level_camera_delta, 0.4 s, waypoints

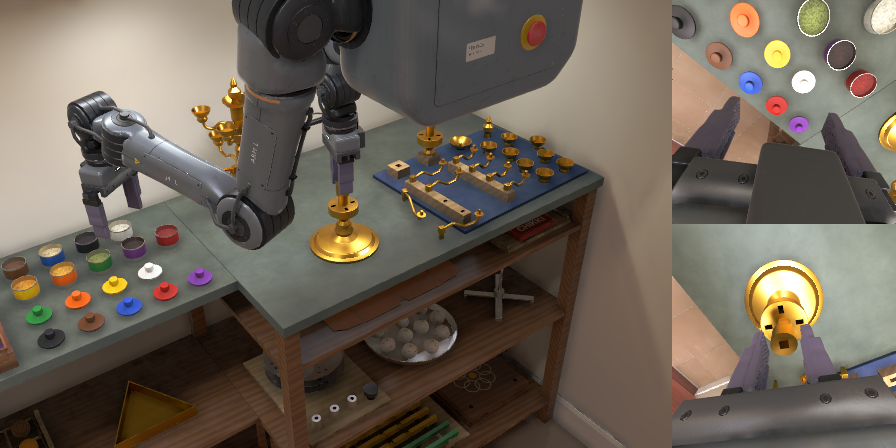R -13 746 1264, 0 100 0, -31 0 95, 37. L -435 729 1134, 0 100 0, 36 0 93, 94. Base. Camera 898, -2 56 83, 100 3 0

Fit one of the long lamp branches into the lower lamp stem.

R550490500500502500490 L501500500500501501500 B500500500
